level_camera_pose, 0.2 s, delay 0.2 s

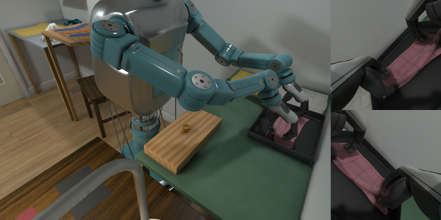R 431 522 544, 1 100 -1, 79 -1 -61, 32, tips 15 23 124, 21 71 125, 4 70 125. L 539 523 668, 1 100 -1, -72 2 69, 32, tips 15 -24 124, 21 -70 125, 4 -71 125. Base. Camera 552, 0 60 80, 100 1 0
R608631386501600499579499439032t500500500i500500500m500500500 L635631417501600499428502569032t500500500i500500500m500500500 B500500500

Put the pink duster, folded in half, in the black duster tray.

R607630388501600499579499439019t500506500i500492500m500492500 L634630418501600499428502569016t500493500i500508500m500507500
